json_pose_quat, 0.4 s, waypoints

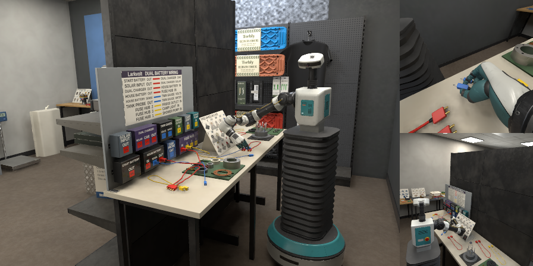R 329 -318 903, -52 34 -78, 56 83 -1, 2, tips 16 35 124, 16 59 125, 7 45 63, -10 42 56, -22 41 51. Base. Camera 2052 747 1453, -74 -64 -21, -65 76 -2
{"arm": {"position": [0.329, -0.318, 0.903], "rotation": [0.319, -0.275, -0.902, -0.092], "gripper": 0.002, "thumb": [0.016, 0.035, 0.124], "index": [0.016, 0.059, 0.125], "middle": [0.007, 0.045, 0.063], "ring": [-0.010, 0.042, 0.056], "little": [-0.022, 0.041, 0.051]}, "base": [0.000, 0.000, 0.000]}

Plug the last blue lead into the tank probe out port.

{"arm": {"position": [0.336, -0.326, 0.969], "gripper": 0.000, "thumb": [0.017, 0.045, 0.121], "index": [0.018, 0.049, 0.121], "ring": [-0.011, 0.043, 0.056], "little": [-0.021, 0.041, 0.052]}}
